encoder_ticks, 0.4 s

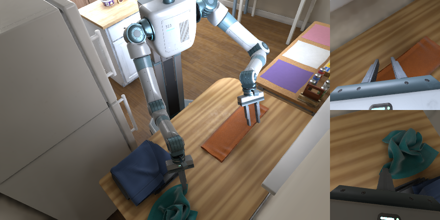R joints 31 7 8 80 -2 -86 6, 750 -385 799, 42 -14 -90, -29 -96 1, 0. L joints 47 31 -59 106 33 -82 46, 680 125 876, 51 -13 -85, -24 -97 0, 45. Torso joints 769. Base. Camera 1108 -550 1882, -60 23 -76, 49 86 -12
2405,2123,2142,2958,2024,1073,2122,0,2579,2396,1381,3257,2422,1117,2567,45,769,0,0,2048

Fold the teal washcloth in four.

2408,2066,2097,2956,1986,1078,2152,0,2580,2396,1381,3256,2422,1117,2567,45,768,0,0,2048
